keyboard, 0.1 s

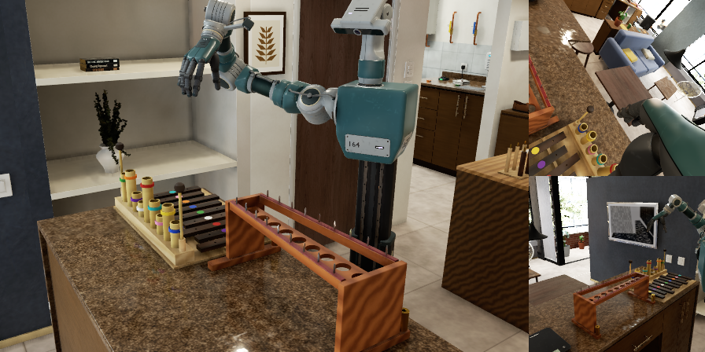R -158 218 1394, 0 100 0, -48 0 -88, 96, tips 15 -12 123, 21 106 124, 4 106 125, -13 107 122, -28 104 102. Base. Camera 663, 0 32 95, 100 -1 0

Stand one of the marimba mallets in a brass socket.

> d2 r1 w1 B -1 1 -0.1
